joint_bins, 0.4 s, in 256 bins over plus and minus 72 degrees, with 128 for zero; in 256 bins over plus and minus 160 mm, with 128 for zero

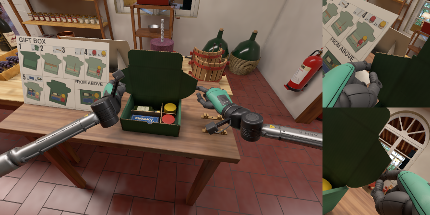R joints 55 80 -74 122 -24 -36 104, 554 -259 102, 64 10 -77, 76 10 64, 0, tips 32 78 95, 26 109 122, 5 40 64, -10 38 58, -22 38 54. L joints 61 32 -69 101 -3 -63 139, 643 29 123, 62 -59 -52, -72 -69 -7, 0, tips 33 -78 94, 28 -115 119, 5 -40 64, -10 -37 59, -22 -37 54. Torso joints 229. Base. Head -10 35. Camera 149 -15 484, 72 -14 -68, -17 -98 2

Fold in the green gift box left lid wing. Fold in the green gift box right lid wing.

127 127 127 133 128 122 126 0 128 128 128 130 129 128 128 128 128 128 128 128 128 128 128 129 138 120 136 119 139 120 0 128 128 128 129 130 129 128 128 128 128 128 128 128 128 128 128 128 128 128 128 128
